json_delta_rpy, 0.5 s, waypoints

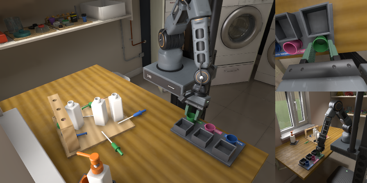R 246 313 63, 26 2 -97, 7 -100 0, 39. Base. Camera 849 693 647, -51 -66 -55, -77 64 -5

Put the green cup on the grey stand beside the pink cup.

{"arm": {"position": {"x": 0.0, "y": 0.0, "z": -8.0}, "rotation": {"roll": 0.1, "pitch": 0.0, "yaw": 0.0}, "grip": 0.54}, "base": {"forward": 0.6, "left": 0.0, "turn_left": 0.0}}
